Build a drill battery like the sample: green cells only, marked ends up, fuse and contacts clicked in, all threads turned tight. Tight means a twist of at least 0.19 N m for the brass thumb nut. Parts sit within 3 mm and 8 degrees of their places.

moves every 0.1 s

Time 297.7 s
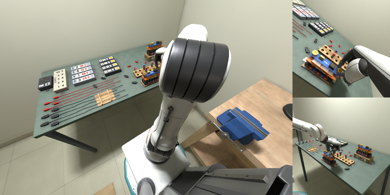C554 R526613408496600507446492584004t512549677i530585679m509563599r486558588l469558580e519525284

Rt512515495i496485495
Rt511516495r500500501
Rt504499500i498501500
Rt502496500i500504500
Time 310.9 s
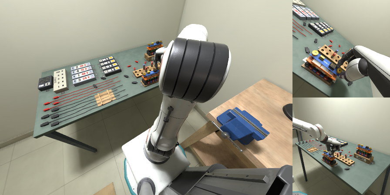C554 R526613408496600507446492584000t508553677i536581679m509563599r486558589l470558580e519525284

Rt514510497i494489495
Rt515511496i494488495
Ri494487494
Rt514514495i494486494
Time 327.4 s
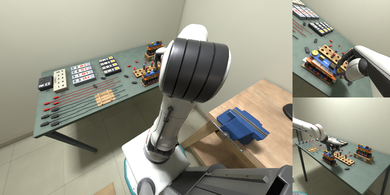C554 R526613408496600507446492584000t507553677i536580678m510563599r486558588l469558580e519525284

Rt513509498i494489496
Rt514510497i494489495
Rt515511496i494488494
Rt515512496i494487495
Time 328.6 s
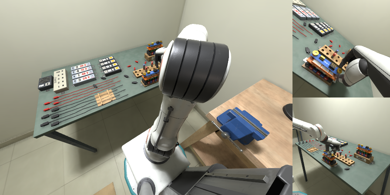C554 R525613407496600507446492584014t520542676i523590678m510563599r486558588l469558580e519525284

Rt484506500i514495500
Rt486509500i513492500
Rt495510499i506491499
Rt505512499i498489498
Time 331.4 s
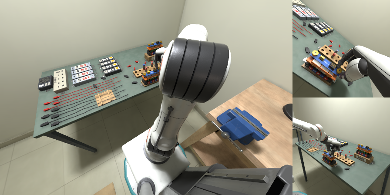C554 R526613408496600507446492584000t507553677i535581679m510563599r486558588l469558580e519525284

Rt515510497i494489495
Rt515511496i494488494
Rt516512496i494487495
Ri495485495
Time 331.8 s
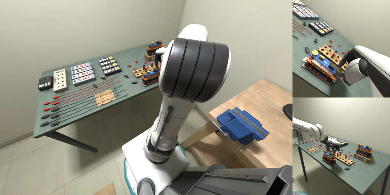C554 R526613408496600507446492584005t515548677i527586679m510563599r486558588l469558580e519525284

Rt513515495i496485495
hold
Rt503498499i498501499
Rt501495500i499504500
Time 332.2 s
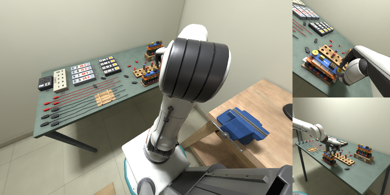C554 R526613408496600507446492584009t520545676i522588678m510563599r486558588l469558580e519525284

Ri500504500
Rt495498500i506502500
Rt488502500i512498500
Rt484506500i515494500
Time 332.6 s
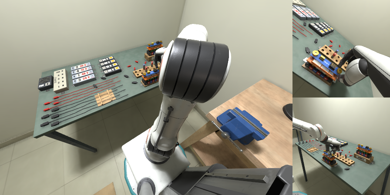C554 R525613407496600507446492584011t512543677i532589679m510563599r486558588l469558580e519525284

Rt487508500i512492500
Rt496510500i504491499
Rt506513499i496488497
Rt512515498i492483495
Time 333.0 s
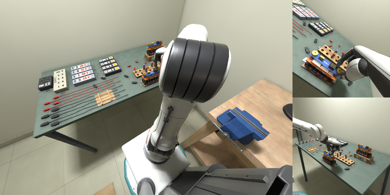C554 R526613408496600507446492584000t505554677i538580678m510563599r486558588l469558580e519525284

Rt514509499i493487496
Ri495489496
Rt514508498i495489495
Rt514510497i495488495
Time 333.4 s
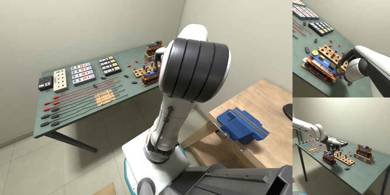C554 R526613408496600507446492584000t509551677i535582679m510563599r486558588l469558580e519525284

Rt514511497i493488495
Rt514512496i493487495
Rt514513495i494486494
Rt513515495i496485495
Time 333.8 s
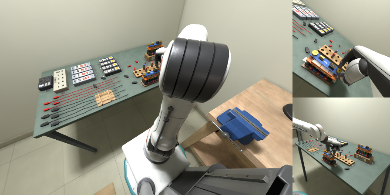C554 R526613408496600507446492584006t515548677i527585679m510563599r486558588l469558580e519525284

Rt512516495
Rt504499500i497500500
Rt502497499i499503499
Rt502495499i500504499
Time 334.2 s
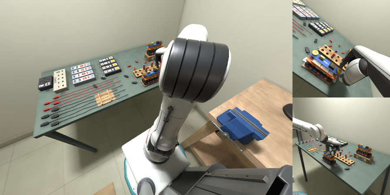C554 R526613408496600507446492584010t520544677i522588679m510563599r486558588l469558580e519525284

Rt498497500i503503500
Rt491500500i509500500
Rt485505500i514495500
Rt485509500i514492500
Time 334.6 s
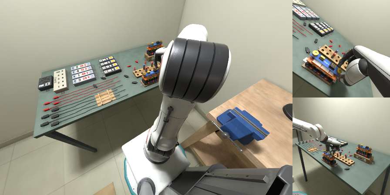C554 R525613407496600507446492584009t509545676i535587678m510563599r486558588l469558580e519525284

Rt492509500i507492499
Rt502511499i499490498
Rt510514499i493485496
Rt512514498i492483495
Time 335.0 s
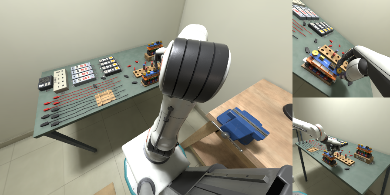C554 R526613408496600507446492584000t506554676i537580678m510563599r486558588l469558580e519525284

Rt513508499i495489496
Rt514508499i495489496
Rt514509498i494489496
Rt514510497i494488495
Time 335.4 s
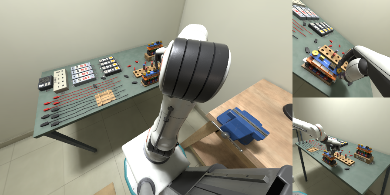C554 R526613408496600507446492584001t509551677i533582679m510563599r486558588l469558580e519525284

Rt515512496i494488494
Rt514513495i494487494
Rt514514495i495486494
Ri496485495
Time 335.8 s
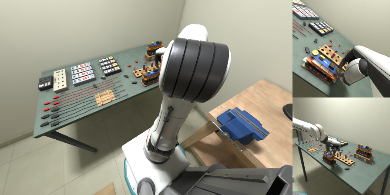C554 R526613408496600507446492584007t517547677i524586678m510563599r486558588l469558580e519525284

Rt510516495i499484495
Rt503498500i499502500
Rt501495500i500504500
Rt500495500i502504500
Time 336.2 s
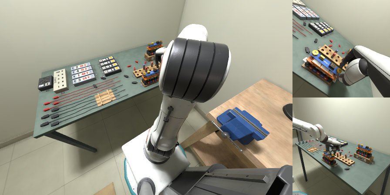C554 R526613407496600507446492584012t521543677i522589678m510563599r486558588l469558580e519525284

Rt494498500i507501500
Rt487503500i512497500
Rt484508500i514493500
Rt489509499i510492499
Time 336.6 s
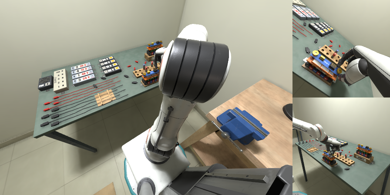C554 R525613407496600507446492584006t505547677i537585679m510563599r486558588l469558580e519525284

Rt499510499i503491498
Rt508513499i496487497
Rt512514498i492483495
Rt513509499i493488496
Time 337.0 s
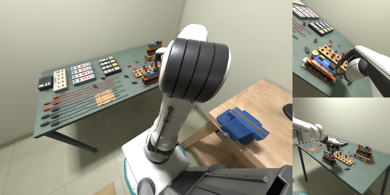C554 R526613408496600507446492584000t506554676i537580678m510563599r486558588l469558580e519525284

Rt513508499
Rt514509498i495489496
Rt514510497i495489495
Rt514511497i494488495
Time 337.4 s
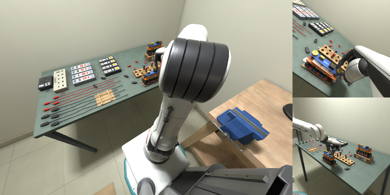C554 R526613408496600507446492584001t509551677i533582679m510563599r486558588l469558580e519525284

Rt515512496i494487494
Rt514514495i494486494
Rt514515495i496485495
Ri497484495
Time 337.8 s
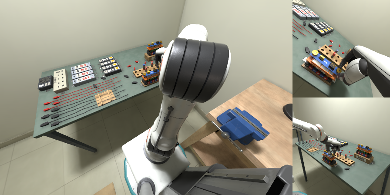C554 R526613408496600507446492584006t518547677i524586679m510563599r486558588l469558580e519525284

Rt505499500i498500500
Rt502496500i499503500
Rt501495500i500504500
Rt497497499i505502499
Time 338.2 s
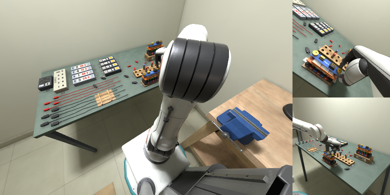C554 R525613407496600507446492584013t521542677i522590679m510563599r486558588l469558580e519525284

Rt490501500i511499500
Rt485506500i515495500
Rt486509500i513492500
Rt494509500i505491499
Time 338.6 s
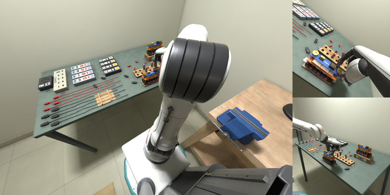C554 R526613408496600507446492584004t504549677i540585679m510563599r486558588l469558580e519525284

Rt504512499i497489497
Rt511514498i492484495
Rt514510499
Ri495489497
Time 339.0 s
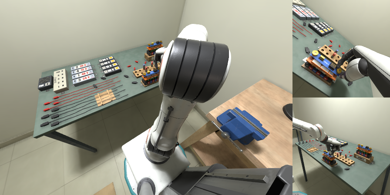C554 R526613408496600507446492584000t507553677i536580678m510563599r486558588l469558580e519525284

Rt513509498i495489496
Rt513509497i494489495
Rt515510497i494488495
Rt515512496i494488494
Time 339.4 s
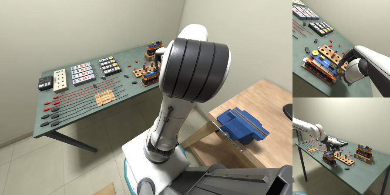C554 R526613408496600507446492584003t510549677i531583679m510563599r486558588l469558580e519525284

Rt515513496i494487495
Rt514515495i495486494
Rt513516495i497484495
Rt505499500i497500500
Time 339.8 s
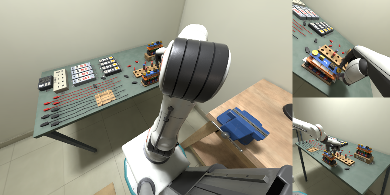C554 R526613408496600507446492584007t519547677i522586679m510563599r486558588l469558580e519525284

Rt504497500i499502500
Rt502495499i500504499
Rt499497499i502503499
Rt492499500i508501500
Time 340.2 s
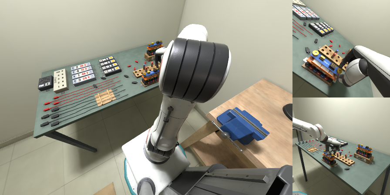C554 R525613407496600507446492584013t520542676i524590678m510563599r486558588l469558580e519525284

Rt486504500i513496500
Rt484508500i514492500
Rt491509500i509492500
Rt500511500i501490499
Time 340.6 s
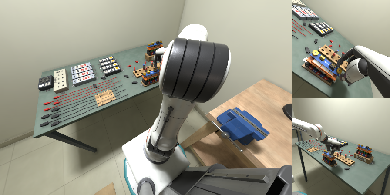C554 R526613408496600507446492584002t503550676i540584679m510563599r486558588l469558580e519525284

Rt509514499i494486497
Rt512514498i492483495
Rt513509499i494489496
Rt513508499
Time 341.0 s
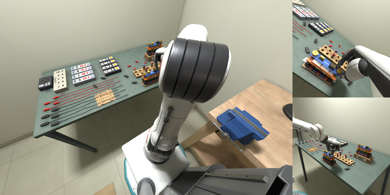C554 R526613408496600507446492584000t506553677i535581679m510563599r486558588l469558580e519525284

Rt514509498i495489495
Rt515510497i495489495
Rt516511496i494488494
Rt516512496i494487495
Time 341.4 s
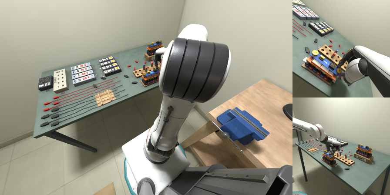C554 R526613408496600507446492584003t511549676i530584679m510563599r486558588l469558580e519525284

Rt515513495i494486494
Rt514515495i496485494
Ri498484495
Rt503498500i498501500
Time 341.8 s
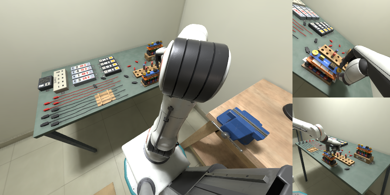C554 R526613408496600507446492584007t521547677i522587679m510563599r486558588l469558580e519525284

Rt501495500i499504500
Rt500495500i501504500
Rt495498500i506502500
Rt488502500i511498500
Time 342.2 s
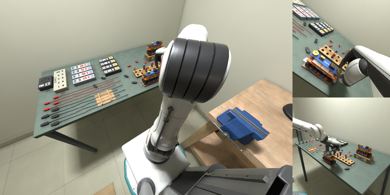C554 R525613407496600507446492584013t517542677i526590679m510563599r486558588l469558580e519525284

Rt484507500i514493500
Rt487508500i512492500
Rt496510500i504491499
Rt506512499i496488497
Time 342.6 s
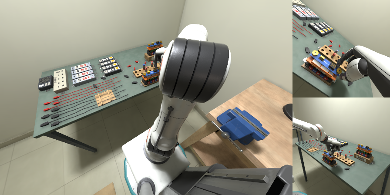C554 R526613408496600507446492584000t504552677i539583679m510563599r486558588l469558580e519525284

Rt512515498i492483495
Rt514509499i494487496
Ri495489496
Rt514508498i495489495
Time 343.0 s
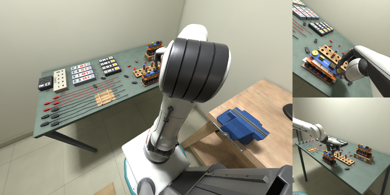C554 R526613408496600507446492584000t507552677i535581679m510563599r486558588l469558580e519525284

Rt514510497i494489495
Rt515511496i494488494
Rt515512496i494487494
Rt514513496i494486495
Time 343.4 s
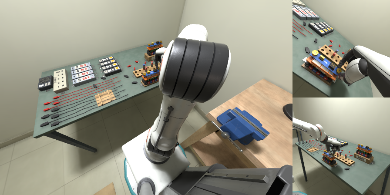C554 R526613408496600507446492584004t513548677i529585678m510563599r486558588l469558580e519525284

Rt513515495i495485495
Rt512516495
Rt505499500i497500500
Rt504496500i499503500
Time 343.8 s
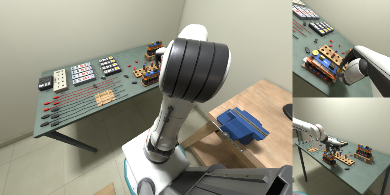C554 R526613408496600507446492584009t519546677i522587679m510563599r486558588l469558580e519525284

Rt503495500i500504500
Rt498497499i503503499
Rt491500500i509500500
Rt485505500i514495500
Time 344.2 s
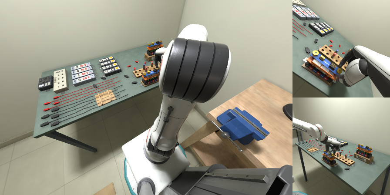C554 R525613407496600507446492584013t514542677i529590679m510563599r486558588l469558580e519525284

Rt485509500i514492500
Rt492509500i507492499
Rt503511499i499490498
Rt510514498i493485496
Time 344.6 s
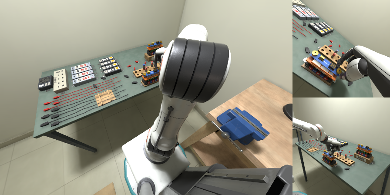C554 R526613408496600507446492584000t505553676i538581678m510563599r486558588l469558580e519525284

Rt512514498i492483495
Rt513509499i495489496
Rt514509499i495489496
Rt515509498i495489495
Rt515510497i494489495
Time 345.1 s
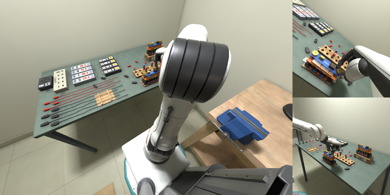C554 R526613408496600507446492584000t507552677i534581679m510563599r486558588l469558580e519525284

Rt516511496i494488494
Rt517512496i494488495
Rt517513496i495487495
Ri495486495
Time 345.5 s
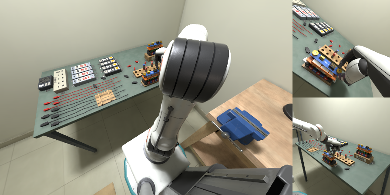C554 R526613408496600507446492584004t511548676i527584678m510563599r486558588l469558580e519525284

Rt515515496
Rt510511497i499489496
Rt508501499i500499499
Rt508495500i500506500
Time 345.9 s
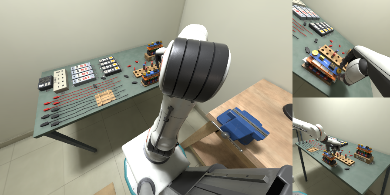C554 R526613408496600507446492584007t514546676i522585678m510563599r486558588l469558580e519525284

Rt508495500
hold
hold
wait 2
Rm500500503r500500502l500499501
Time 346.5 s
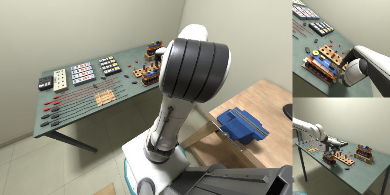C554 R526613407496600507446492584014t521542676i522590678m510563599r486558588l469558580e519525284

Rt500500501i499501500m499498506r500498504l501498504
Rr500499504l501498504
Rt500499501i499502501m499501501r500500501l500501501
Rt500488502i499513502r500501500
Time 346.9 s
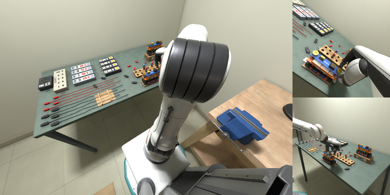C554 R526613407496600507446492584014t521541677i522592678m509562604r486557592l469556583e519525284

Rt500471503i499528503m500501500l500501500
Rt500454500i499544499m500499502r500500501l501499501
Rt501461498i500541496r500500502
Rt501477496i501525495l501499501
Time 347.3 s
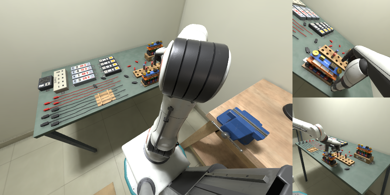C554 R526613407496600507446492584082t521496678i520638679m509562605r486557593l470556583e519525284

Rt500488497i501510497l500499501
Rl500499501
hold
Ri500501500
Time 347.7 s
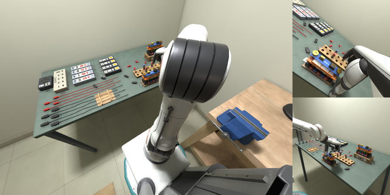C554 R526613407496600507446492584099t521485675i521648676m509562605r486557594l469555585e519525284

hold
hold
hold
R500499499500498500500t500505501i500494502
R500499500500497500500t500511501i500487502
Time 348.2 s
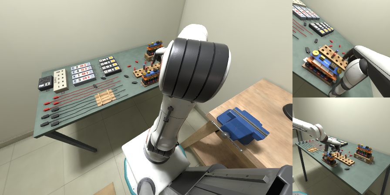C554 R525613407496600507445492583097t521486676i521647677m509562605r486557594l469555585e519525284

R500500500500497499500t500515501i500483502
R500500500499497499500t500513500i500488500
R500499500499497500500t500512500i500490500
R500499500500497500500t500513500i500490500
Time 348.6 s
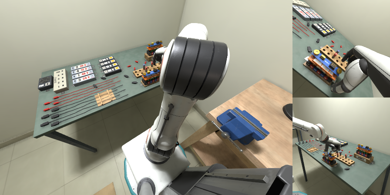C554 R526613408496600506441493581070t522504677i521628678m509562605r486557594l469555585e520525286

R500500499500497499500t500513500i500489500
R500500499499497499500t500511500i500490500
R500499500499497500500t500509497i500489494
R500499500499497500500t500509491i500489487
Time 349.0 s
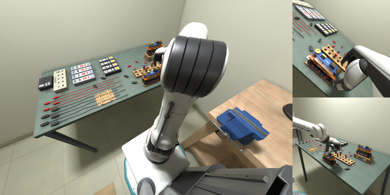C554 R526613408497600505438494578047t522519676i521613677m509562605r486557594l469555585e520525287

R500499500499497499500t501510484i502488480
R499500500500497499500t500506488i502490485
R499499500500497500500t500503492i502490492
R500499500499497500500t501507492i500497498
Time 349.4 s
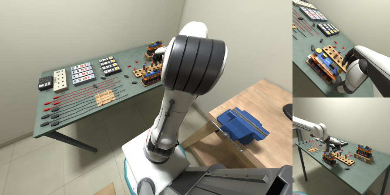C554 R525613408498600504434495575030t522529661i524598657m509562605r486557594l469555585e521526289

R500499500499497499500t501505494i500496500
R500499500499497499500t501508496i500498500
R500500499500497500500t500498502i501497499r500500499
R500500500500497500500t500498500i500499500r499500500
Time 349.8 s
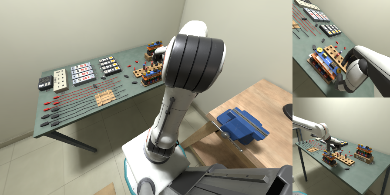C554 R526613408499600503431497572021t523536655i524594656m509562605r486557594l469555585e521526291

R499499500499497500500t501502499r499500500
R499499500499497499500t501505498i500498500r500500499
R500499499499497499500t501508498i501494498m500500496r500500496l501501497
R500499499499497500500t500501500i500499500m500500501r501500500l501500500
